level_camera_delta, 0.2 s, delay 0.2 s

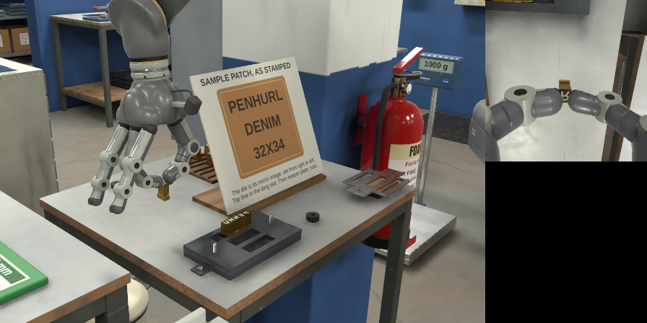R -130 350 819, 8 99 -9, -68 -1 -73, 4, tips 0 -16 158, 30 110 169, 0 12 161, -30 110 168. Base. Camera 446, 0 35 94, 100 -1 0

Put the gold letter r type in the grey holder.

R579501461501499502496t500502498i500500500m500496498r500501499 B500500500
